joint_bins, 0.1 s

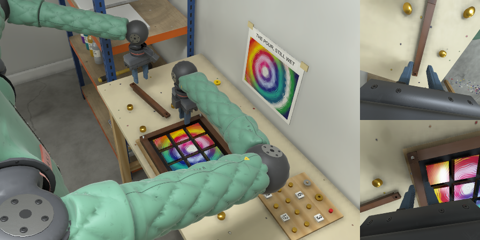R joints 71 3 -94 85 -109 83 87, 677 265 55, 0 0 -100, -4 -100 0, 27. L joints 49 77 -65 113 76 -79 -48, 625 516 102, -1 0 -100, -99 -12 1, 35. Torso joints 781. Base. Camera 144 -589 1029, 37 61 -70, 85 -52 -1

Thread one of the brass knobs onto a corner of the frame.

132 134 128 138 131 130 111 63 126 127 127 126 126 130 127 82 128 128 128 128
